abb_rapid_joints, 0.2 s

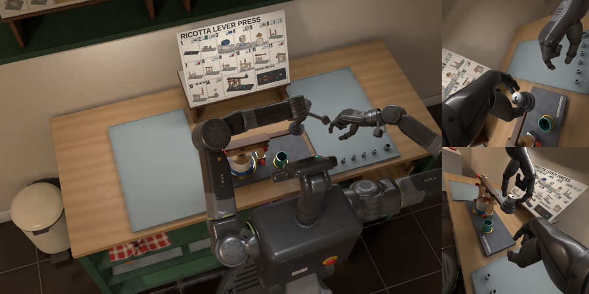R joints 65 102 -66 120 136 -44 -37, 352 -327 181, 1 37 -93, 76 60 25, 15, tips 15 26 124, 15 69 125, 7 43 74, -10 41 66, -22 39 60. L joints 123 -5 -102 88 91 -55 53, 417 -196 242, 0 5 -100, -71 70 4, 37, tips 15 -21 124, 24 -73 125, 6 -73 125, -10 -40 65, -22 -39 59. Torso joints 259. Base. Camera -410 425 1708, 48 -19 -86, -35 -94 1
T_ROB_R: MoveAbsJ [64.7,102.4,-66.1,119.9,136.0,-43.7,-37.2], vmax, fine, tool0;
T_ROB_R: g_MoveTo 15.1;
T_ROB_R: Set_thumb [15.4,25.9,123.9];
T_ROB_R: Set_index [15.3,68.8,125.1];
T_ROB_R: Set_middle [6.6,43.3,73.8];
T_ROB_R: Set_ring [-9.9,40.6,66.5];
T_ROB_R: Set_little [-21.5,38.8,59.9];
T_ROB_L: MoveAbsJ [123.4,-4.6,-102.1,87.8,91.3,-55.3,52.8], vmax, fine, tool0;
T_ROB_L: g_MoveTo 36.9;
T_ROB_L: Set_thumb [15.4,-20.8,124.5];
T_ROB_L: Set_index [24.0,-72.9,124.9];
T_ROB_L: Set_middle [6.4,-72.6,124.9];
T_ROB_L: Set_ring [-10.3,-39.9,64.7];
T_ROB_L: Set_little [-21.6,-38.5,58.6];
Set_torso [258.6];
Set_base [0.0,0.0,0.0];

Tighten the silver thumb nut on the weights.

T_ROB_R: MoveAbsJ [64.8,102.5,-66.1,119.9,136.0,-43.8,-37.2], vmax, fine, tool0;
T_ROB_R: g_MoveTo 15.2;
T_ROB_R: Set_thumb [15.5,25.9,123.9];
T_ROB_R: Set_index [15.3,68.4,125.1];
T_ROB_R: Set_middle [6.5,43.4,74.0];
T_ROB_R: Set_ring [-10.0,40.7,65.9];
T_ROB_R: Set_little [-21.1,39.3,59.5];
T_ROB_L: MoveAbsJ [121.2,-10.6,-97.3,85.2,81.2,-75.1,81.2], vmax, fine, tool0;
T_ROB_L: g_MoveTo 36.6;
T_ROB_L: Set_thumb [15.7,-21.0,124.4];
T_ROB_L: Set_index [24.0,-72.9,124.8];
T_ROB_L: Set_middle [6.5,-72.7,124.9];
T_ROB_L: Set_ring [-10.3,-39.9,65.7];
T_ROB_L: Set_little [-21.4,-38.7,58.7];
Set_base [0.1,0.1,0.0];
